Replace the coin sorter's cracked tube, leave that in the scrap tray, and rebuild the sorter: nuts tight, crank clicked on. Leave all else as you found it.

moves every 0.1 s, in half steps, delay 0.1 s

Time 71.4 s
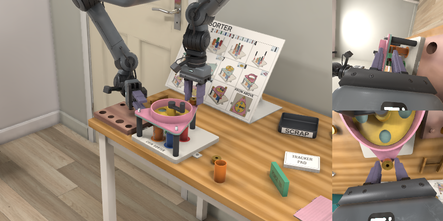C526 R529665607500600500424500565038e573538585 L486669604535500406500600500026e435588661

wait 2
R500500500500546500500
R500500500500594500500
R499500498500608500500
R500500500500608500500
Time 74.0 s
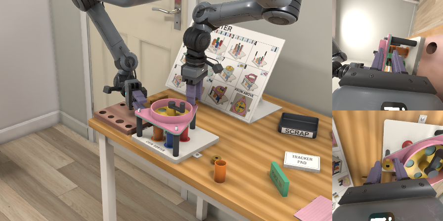C526 R529665607500600500426500433038e581571561 L486669604535500406500600500026e435588661

R500500500500610500500e499504498
R500500500500608500500e500502500
R500500500500608500500e499502498
R501498502500608500500e500500500
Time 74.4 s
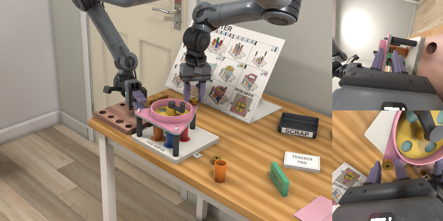C526 R529665607500600500401500510038e581571561 L486669604535500406500600500026e435588661

R500500500500610500500
R500500500500602500500e494520485
R499502498500562500500
R500500500500520500500
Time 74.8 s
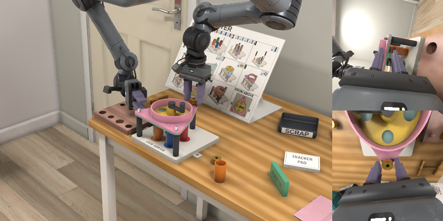C526 R529665607500600500423500564038e580574559 L487669604535500406500600500026e435588661

hold
hold
R500500500500500500462
hold
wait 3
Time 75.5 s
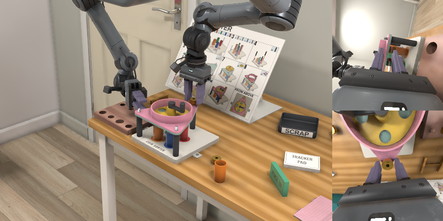C526 R529665607500600500424500565032e580574559 L486669604535500406500600500026e435588661

hold
R500500500500492500500
R500500500500454500500
R500500500500412500500
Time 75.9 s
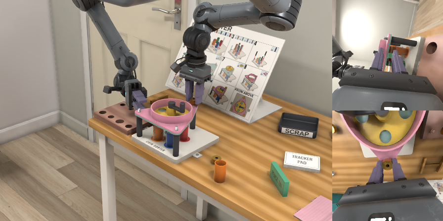C526 R529665607500600500419500559028e580573559 L486669604535500406500600500026e435588661

R500500500500394500500e508468523
R500500500500392500500
R500500500500392500500
R500500500500390500500e505466524
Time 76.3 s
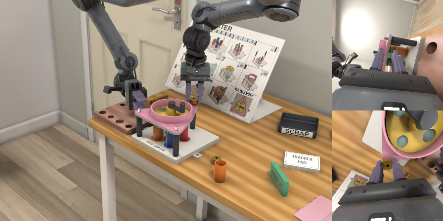C526 R529665607500600500401500483028e582566564 L486669604535500406500600500026e435588661

R500500500500390500500
R500500500500392500500
R502500499500392500500e497462528
R502500499500392500500
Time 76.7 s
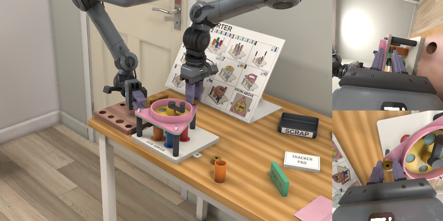C526 R529665607500600500447500415028e582558570 L486669604535500406500600500026e435588661

R502500499500390500500
R502500499500390500500e490462530
R502500501500392500500
R502500501500392500500
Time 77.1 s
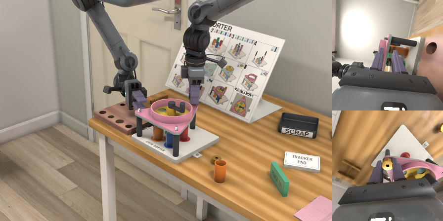C526 R529665606500600500537500407028e580550576 L486669604535500406500600500026e435588661

R502500501500392500500e493482512
R502500501500390500500e500498500
R501500502500390500500e501504498
R501500502500392500500e495496505
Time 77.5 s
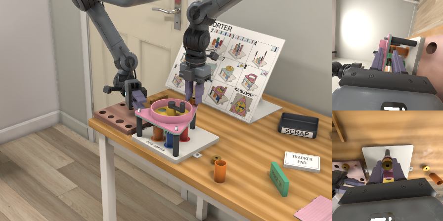C526 R529665606500600500590500456028e579548578 L486669604535500406500600500026e435588661

R501500502500392500500e499496502
R501500502500390500500e498502501
R501500502500390500500e500500500
R501500502500392500500e500500500
